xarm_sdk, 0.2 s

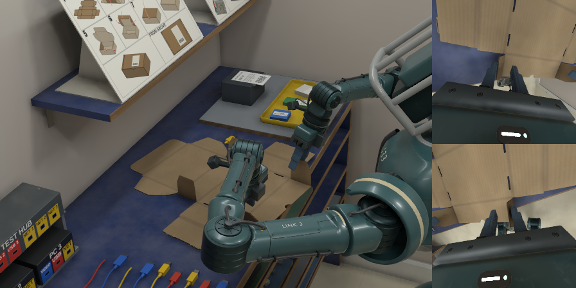R 421 -60 893, 23 26 -94, 8 -97 -25, 30. L 413 177 895, 23 -24 -94, -3 -97 24, 30. Base. Camera -375 1181 1851, 56 -64 -52, -77 -64 -4
right.set_servo_cartesian([421.1, -60.5, 893.4, -165.3, -14.1, 0.9])
right.set_gripper_position(234)
left.set_servo_cartesian([413.3, 176.9, 895.5, 165.5, -13.4, 1.5])
left.set_gripper_position(229)
base.move(0.0, 0.0, 0.0)

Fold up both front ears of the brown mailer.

right.set_servo_cartesian([419.7, -43.4, 895.4, -157.7, -15.0, 1.7])
right.set_gripper_position(233)
left.set_servo_cartesian([411.9, 158.9, 897.1, 157.8, -14.4, 0.5])
left.set_gripper_position(228)
base.move(0.0, -0.1, 0.0)
